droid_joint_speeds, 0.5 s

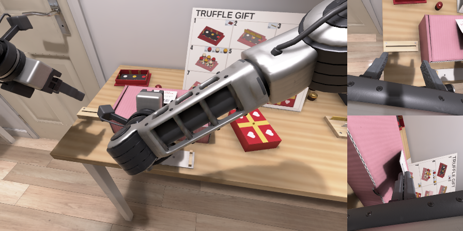R joints 102 -12 -116 105 -148 97 35, 449 105 913, 94 4 -34, 34 1 94, 0. L joints 75 91 -64 129 -97 69 27, 409 332 950, 52 -13 -85, -23 -97 0, 69. Torso joints 322. Base. Head 9 45. Camera 121 13 1198, 70 11 -70, 16 -99 0

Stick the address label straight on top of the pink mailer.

[-0.07, -0.04, -0.07, -0.02, -0.04, 0.03, 0.06, 0.88, 0.00, 0.00, 0.00, 0.00, 0.00, 0.00, 0.00, 0.37, 0.000, 0.000, 0.000, 0.000, 0.00, 0.00]
